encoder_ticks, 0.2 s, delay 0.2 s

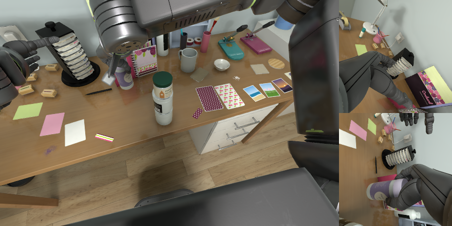R joints 119 18 -101 113 70 -66 47, 476 47 265, 31 -25 -92, 66 76 2, 32, tips 13 19 104, 17 65 105, 3 62 105, -11 57 103, -23 60 92. L joints 128 65 -115 142 -140 81 10, 504 213 339, 86 -46 -24, -37 -86 34, 81, tips 13 10 103, 18 -89 104, 3 -89 105, -11 -90 102, -24 -88 86. Torso joints 628. Camera 123 -13 536, 54 -12 -83, -21 -98 0
3400,2257,896,3339,2845,1294,2587,32,13,19,104,17,65,105,3,62,105,-11,57,103,-23,60,92,3510,2785,738,3667,455,2968,2167,81,13,10,103,18,-89,104,3,-89,105,-11,-90,102,-24,-88,86,628

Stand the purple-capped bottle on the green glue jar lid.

3487,2422,966,3391,3002,1267,2420,18,14,36,99,17,53,103,4,56,104,-11,57,103,-23,59,92,3510,2785,738,3666,456,2969,2167,81,13,10,103,18,-89,104,3,-89,105,-11,-90,102,-24,-88,86,628
